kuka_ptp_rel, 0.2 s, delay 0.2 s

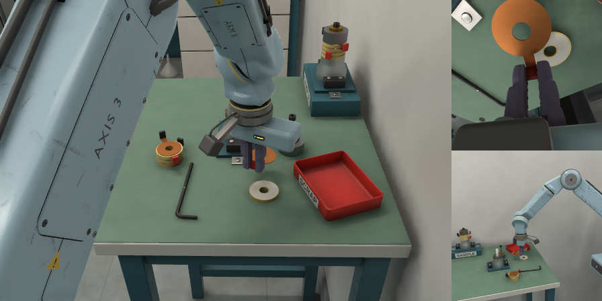R joints 24 44 6 94 -19 49 -2, 582 -188 53, 0 0 -100, -43 -90 0, 10. Torso joints 536. Camera 7 -191 504, 80 6 -60, 5 -100 -4

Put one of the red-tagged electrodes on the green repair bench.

PTP_REL {A1 0.60, A2 -1.12, A3 -0.01, A4 3.26, A5 0.61, A6 -2.56, A7 0.46}
GRIP(0.0)
